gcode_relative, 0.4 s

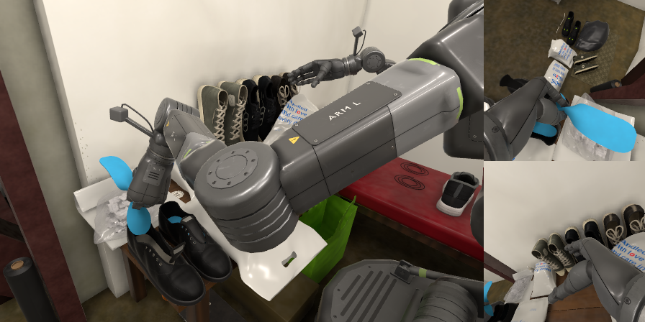R 570 -158 331, 27 85 -45, 95 -30 0, 96, tips 15 -12 123, 21 106 124, 4 106 125, -13 107 122, -28 104 102. L 591 456 153, 67 -1 -74, 55 -67 50, 0, tips 3 -36 124, 18 -46 124, 7 -45 63, -10 -43 57, -22 -42 51. Camera 55 689 558, 58 -65 -49, -73 -69 5

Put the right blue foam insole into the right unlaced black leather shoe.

T2 G91 G1 X-6.3 Y0.3 Z-26.3 A-0.5 B-1.2 C0.7 S0.0
